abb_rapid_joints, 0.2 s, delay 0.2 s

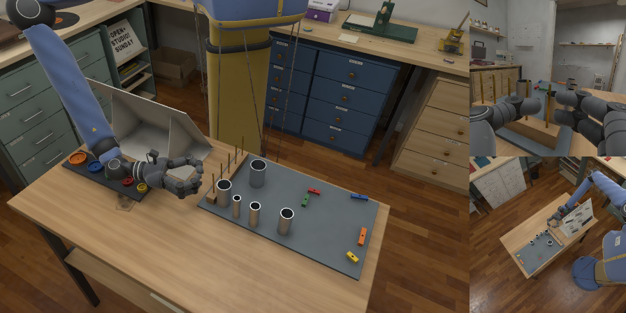R joints 52 67 -113 88 44 49 160, 642 -361 110, 37 93 0, 93 -37 1, 17, tips 0 -20 159, 15 19 160, -15 19 160. Torso joints 922. Base. Camera 1317 -474 853, -68 22 -70, 28 96 3
MoveAbsJ [52.1,67.0,-112.9,88.1,43.8,49.3,160.0], vmax, fine, tool0;
g_MoveTo 17.0;
Set_thumb [0.0,-20.4,158.6];
Set_index [15.2,19.2,159.7];
Set_middle [-15.2,19.1,159.8];
Set_torso [922.2];
Set_base [0.0,0.0,0.0];

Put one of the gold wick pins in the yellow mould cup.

MoveAbsJ [52.7,65.6,-112.4,89.0,41.8,47.2,158.6], vmax, fine, tool0;
g_MoveTo 17.1;
Set_thumb [0.0,-20.3,158.6];
Set_index [15.2,19.8,160.0];
Set_middle [-15.2,19.0,160.1];
